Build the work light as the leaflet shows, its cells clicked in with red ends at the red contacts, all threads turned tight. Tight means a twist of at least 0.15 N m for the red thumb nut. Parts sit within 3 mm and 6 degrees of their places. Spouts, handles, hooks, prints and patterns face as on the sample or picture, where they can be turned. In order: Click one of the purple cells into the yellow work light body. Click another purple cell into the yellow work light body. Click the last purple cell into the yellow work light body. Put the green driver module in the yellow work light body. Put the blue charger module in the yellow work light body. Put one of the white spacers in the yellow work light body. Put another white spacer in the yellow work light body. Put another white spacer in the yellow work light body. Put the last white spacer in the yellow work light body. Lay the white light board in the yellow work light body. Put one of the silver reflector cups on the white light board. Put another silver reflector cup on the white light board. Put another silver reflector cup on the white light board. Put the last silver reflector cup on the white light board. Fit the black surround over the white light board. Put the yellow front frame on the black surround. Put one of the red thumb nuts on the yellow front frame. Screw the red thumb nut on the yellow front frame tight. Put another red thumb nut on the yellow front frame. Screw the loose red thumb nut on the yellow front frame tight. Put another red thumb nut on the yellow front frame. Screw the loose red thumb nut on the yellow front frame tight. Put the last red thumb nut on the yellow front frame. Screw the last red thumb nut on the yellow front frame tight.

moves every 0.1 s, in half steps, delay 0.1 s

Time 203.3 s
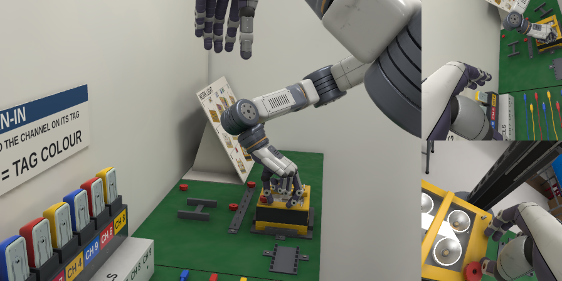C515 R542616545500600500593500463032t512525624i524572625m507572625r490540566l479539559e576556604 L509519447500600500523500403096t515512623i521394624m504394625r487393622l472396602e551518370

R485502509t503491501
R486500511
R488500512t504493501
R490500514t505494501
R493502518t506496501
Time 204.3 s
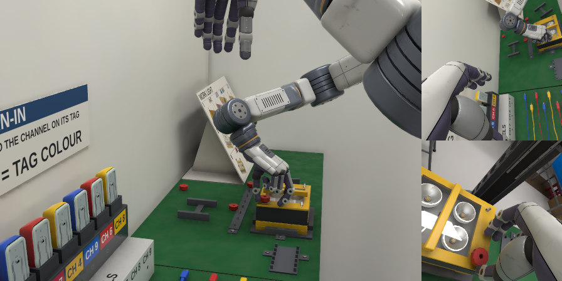C515 R537617548499600500593500463042t513515625i524572625m507572625r490540566l479539559e574555603 L509519447500600500523500403096t515512623i521394624m504394625r487393622l472396602e551518370

Rt506507499
R505502505t506508499
R508500509t506508499
R511500514t506509499
R513500516t506510499
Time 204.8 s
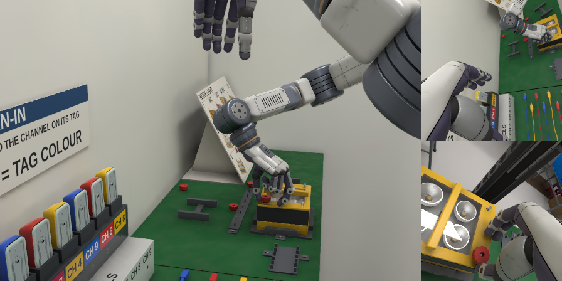C515 R537617549499600500593501463040t514517625i524572625m507572625r490540566l479539559e575555604 L508519447500600500523500403096t515512623i521394624m504394625r487393622l472396602e551518370

R515500514t506511499
R518500509t506513499
R521502506t507515498
R523502504t507517498
R522502500t507519497
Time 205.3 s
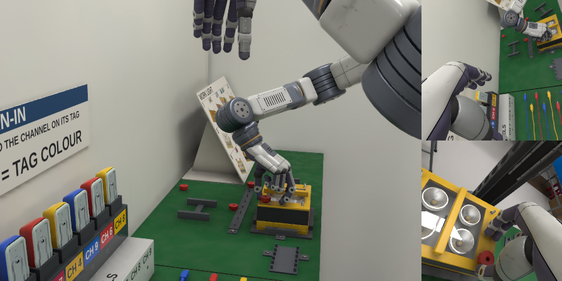C515 R539617551499600500593501463043t514514625i524572625m507572625r490540566l479539559e577555606 L508519447500600500523500403096t515512623i521394624m504394625r487393622l472396602e551518370

R522502496t506521497
R523502494t505524496
R502498500500500500500t504526496
Rt503529495
Rt502529494
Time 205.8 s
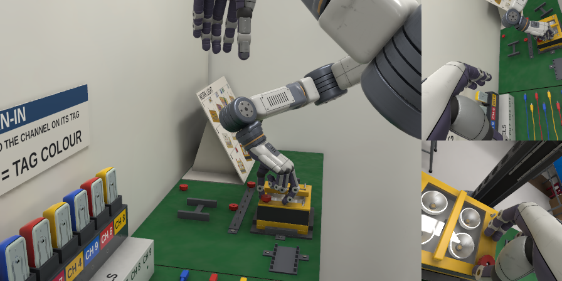C515 R540616551498600500593502462044t518513625i524572625m507572625r490540566l479539559e578555607 L508520447500600500523500403096t515512623i521394624m504394625r487393622l472396602e551518370

Rt501525494
Rt501525494
Rt501524494
Rt501524494
R507504503t501524494
R498506509499500496500t501524494
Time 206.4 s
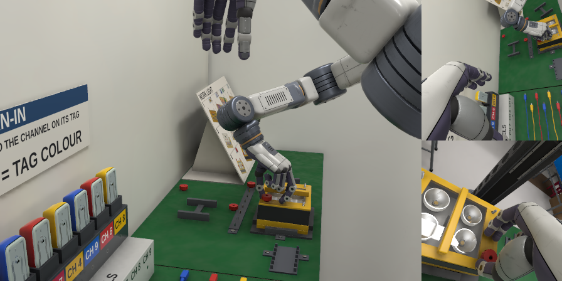C515 R538616552498600500593502462036t517521624i524572625m507572625r490540566l479539559e577555606 L508519447500600500523500403096t515512623i521394624m504394625r487393622l472396602e551518370

R491506504499500494500t501523494
R490502490
R495500485499498496500t502517495
Rt501515496m499500500
Rt499512497
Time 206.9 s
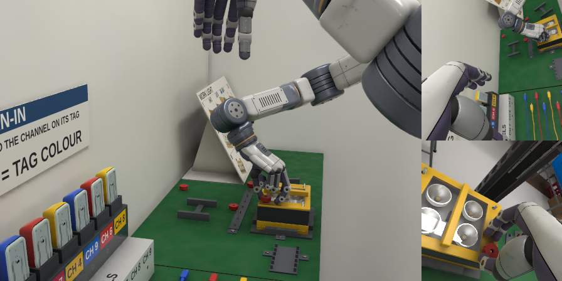C515 R535617552500600500593500462028t518529623i524572625m507572625r490540566l479539559e575555604 L508519447500600500523500403096t515512623i521394624m504394625r487393622l472396602e551518370

Rt497511497
Rt496510497
R505498493t496503500i500495500m500495500
R502498491500500500500t496498500
R500496490t497498500i500495500m501495500
Ri500495500m501495500
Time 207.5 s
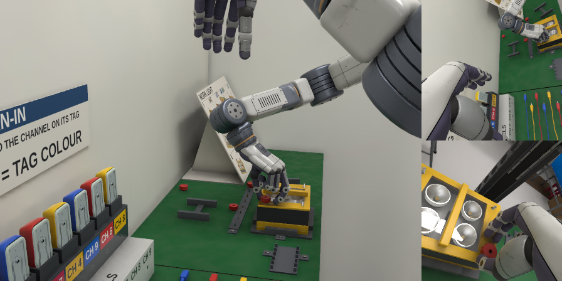C515 R535617551501600500593499462027t518526624i524568625m506568625r490540566l479539559e574555603 L508519447500600500523500403096t515512623i521394624m504394625r487393622l472396602e551518370

Rt496500500i500495500m500495500
Rt496500500i500495500m500495500
Ri500495500m500495500
Rt497501500i500495500m500495500
Ri500495500m500495500
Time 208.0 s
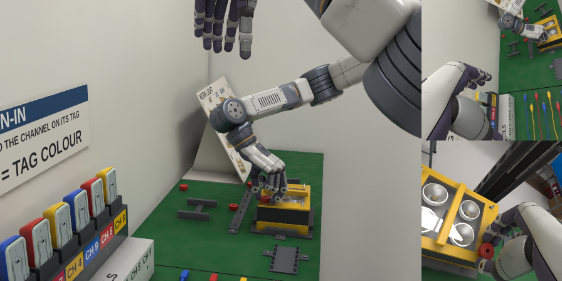C515 R535616550500600500593500462023t517523625i524561625m506561625r490540566l479539559e574555603 L509519447500600500523500403096t515512623i521394624m504394625r487393622l472396602e551518370

Ri500495500m500495500
R500500500500504500500i500494500m500495500
R500500500500534500500i499500500m500494500
R500500500500572502500t500512498i498495498m499496498r500500499
R500502502500594502500t501522494i498491496m499493495r500500497l500500498
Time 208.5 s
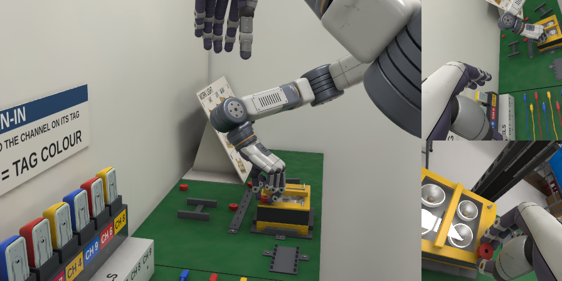C515 R535616550500600500589500455018t516522625i524556626m507555626r490540566l479539559e575556604 L509519447500600500523500403096t515512623i521394624m504394625r487393622l472396602e551518370

R500502502500600500500t504531490i498487494m499488492e574502549
R500500500498600500500t507529491i498489495r500500497l501500497
R500500500500602500500t509529491i497490496m498483491r500500497
R502500502500602500500t512528491m497482491r500500497l501501497
R502498502498596500500t514528491r500500497
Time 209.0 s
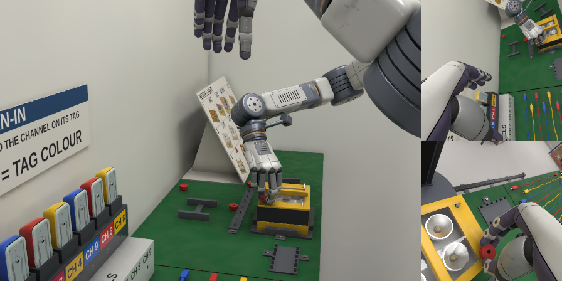C515 R535616550500600500526500403014t509526624i524552624m508557626r490540562l479539556e593556615 L509519447500600500523500403096t515512623i521394624m504394625r487393622l472396602e551518370

R504498499498566500500
Rt516528491r500501497l500500498
R504500499500508500500
hold
Rt517528491i497490496r499501498l500501499
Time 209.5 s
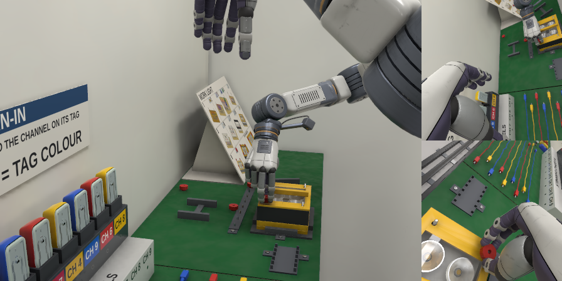C515 R535616550500600499480499402013t508527624i524552625m504557626r491541558l479540553e603555620 L508519447500600500523500403096t515512623i521394624m504394625r487393622l472396602e551518370

hold
R506500499502516500500t518528490r499501499l500501499
R506500499502540500500
R506500499500558500500t519528490i498489495m501482490r500501499l500501499
R506500499500562500500
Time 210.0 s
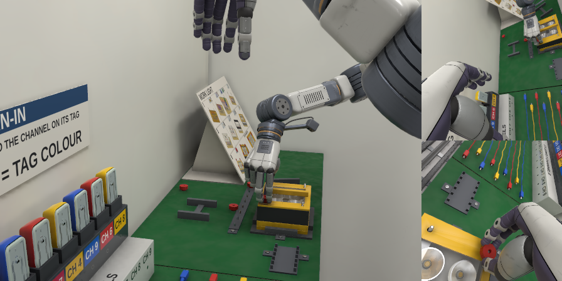C515 R534616550500600500463500407013t510527624i523553625m504557626r490542556l478541551e605555621 L508519447500600500523500403096t515512623i521394624m504394625r487393622l472396602e551518370

R506498499500548500500e524496508
R508500499
hold
hold
R502500500500500500500
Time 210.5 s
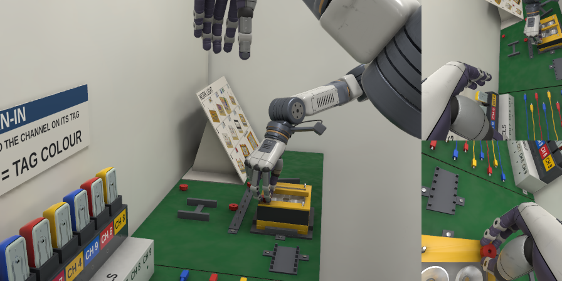C515 R534616550499600499441499419013t511527624i524553625m504557626r490543556l478542551e610554622 L508519447500600500523500403096t515512623i521394624m504394625r487393622l472396602e551518370

Ri496488495
hold
hold
R500500500500500500500
hold
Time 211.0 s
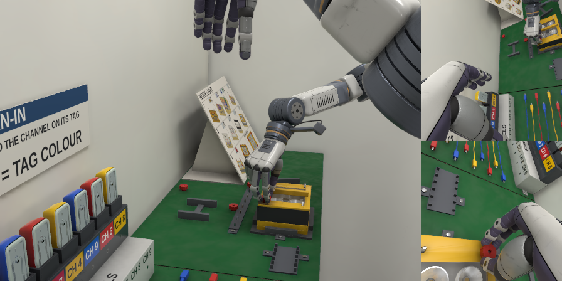C515 R534616550499600499441499419013t511527624i522553625m504557626r490543556l478542551e610554622 L508519447500600500523500403096t515512623i521394624m504394625r487393622l472396602e551518370

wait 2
Rt514524493i498489496m501483491
Rt507510498i499495498m501493497
Rt500499500i500501500m501501500
Rt500497500i500503500m501503500
Rt501496500i500505500m499504500
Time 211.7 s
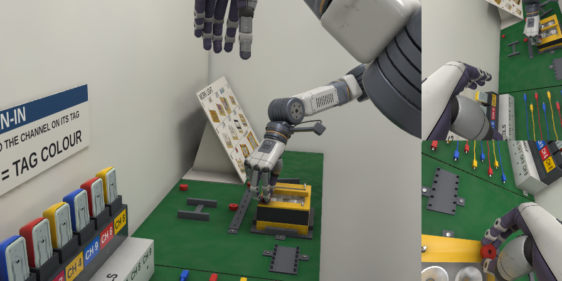C515 R534616550499600499442498419017t509525624i523554625m504559627r490543556l478542551e610554622 L509519447500600500523500403096t515512623i521394624m504394625r487393622l472396602e551518370

Rt504493500i500514500m500512499r500500503l500499503
Rt504497500i500517499m502511499r500499503
Rt503503500i501510500m502506499r500498507l501498506
Rt502505500i501503500m502501499r500499504
Ri501498500m501499500l500500503
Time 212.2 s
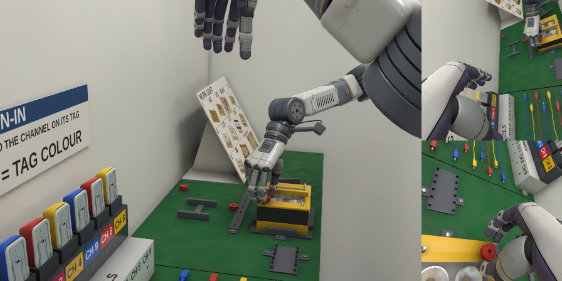C515 R534616550499600499441499419033t514522624i523571625m505570625r490541561l478540556e610554622 L509519447500600500523500403096t515512623i521394624m504394625r487393622l472396602e551518370

Rr500500502l500500502
Ri500499500
Rr500500502
Rr500500502l501500501
R502492500t500498500i500503500m500503500
R506472499502504498500
R500458510502502498500r500499501
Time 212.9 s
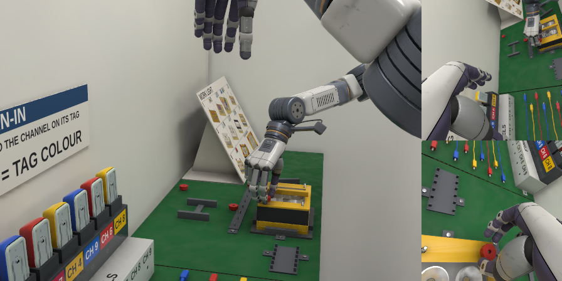C515 R535615550499600499441499419032t514523624i524570625m506571625r490541565l479539559e610554622 L509519447500600500523500403096t515512623i521394624m504394625r487393622l472396602e551518370

R482458536502492500500
R463472564500484500500
R448496583500480500500
R442518592500478500500
R440528594500478500500
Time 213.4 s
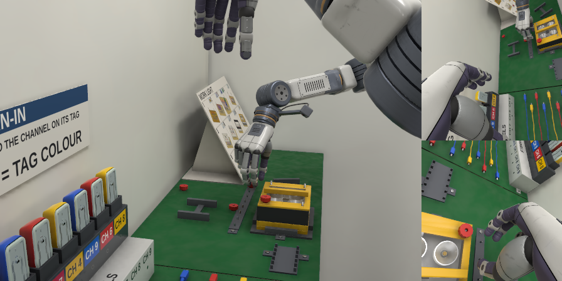C515 R527609563500600500449500414035t514522624i524572625m506572626r490540566l479539559e608549625 L509519447500600500523500403096t515512623i521394624m504394625r487393622l472396602e551518370

R447536587500478500500
R458554569500482500500
R472564546502486500500
R488558523
R497540507
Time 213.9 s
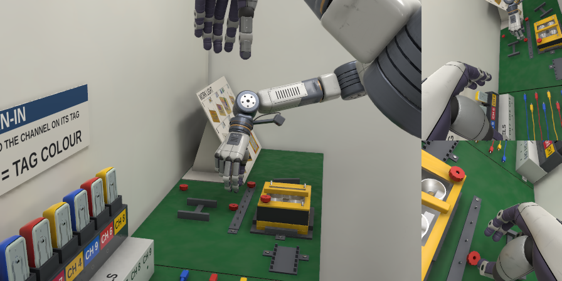C515 R517621581501600500463500407035t514522624i524572625m506572626r490540566l479539559e600554620 L509519447500600500523500403096t515512623i521394624m504394625r487393622l472396602e551518370

R500522502
hold
hold
hold
R498512500
R498524502498500502500
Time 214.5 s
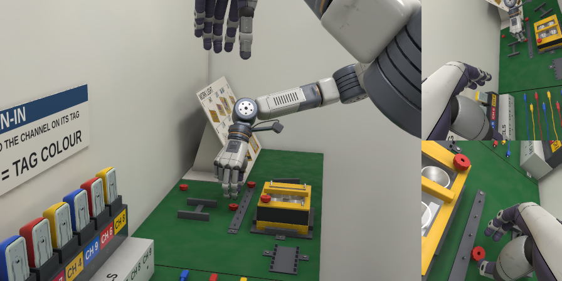C515 R516625581500600500463500407035t514522624i524572625m506572626r490540566l479539559e599556618 L509519447500600500523500403096t515512623i521394624m504394625r487393622l472396602e551518370

R498534502
R498534502
R498530500
R500526500
hold
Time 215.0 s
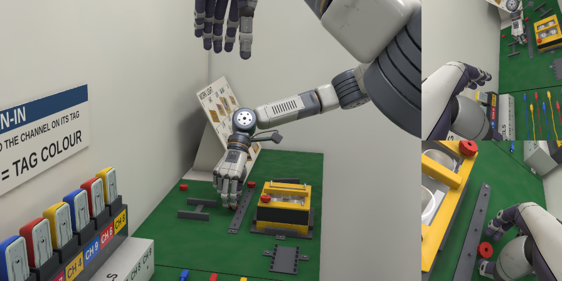C515 R516633581499600499463499407035t514522624i524572625m506572626r490540566l479539559e598559616 L509519447500600500523500403096t515512623i521394624m504394625r487393622l472396602e551518370

R500506500
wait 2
Rt501505500i500496500m500495500
hold
Rt500505500i500496500m500495500
Rt500504500i500496500m500494500
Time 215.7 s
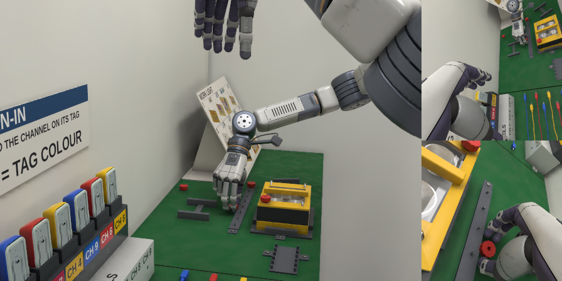C515 R516634581499600500463499407028t515525624i524569625m506568626r490540566l479539559e598560615 L509519447500600500523500403096t515512623i521394624m504394625r487393622l472396602e551518370

Rt500504500i500496500m500495500
Rt500504500i500496500m500494500
Rt500499500i500495500m500499499
Ri500495500
Ri500495500
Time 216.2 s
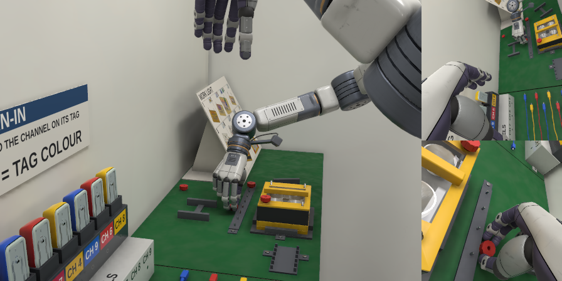C515 R516634581499600500463499407020t515529625i524564625m506563626r490540566l479539559e598560615 L509519447500600500523500403096t515512623i521394624m504394625r487393622l472396602e551518370

Ri500494500
Ri500494500
Ri500493499m500501500
Rt500505499i500496498m500499500
Rt501510498i499495498m500497499r500501498l500500498
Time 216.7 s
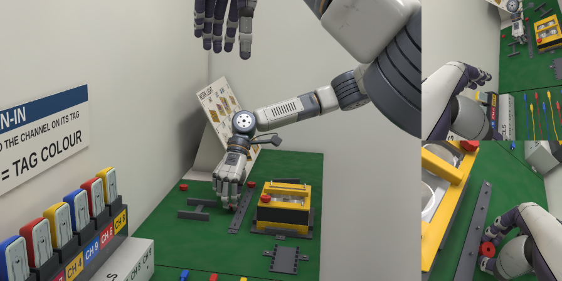C515 R516634581499600499463499407019t515527624i524559627m506563625r490540566l479539559e598560615 L509519447500600500523500403096t515512623i521394624m504394625r487393622l472396602e551518370

Rt501511498i499495498r500500497
Ri499494498m500497499r500500497l501500497
Rm500496499r500500497
Rr500500497l501500498
Rr500500497l500500498
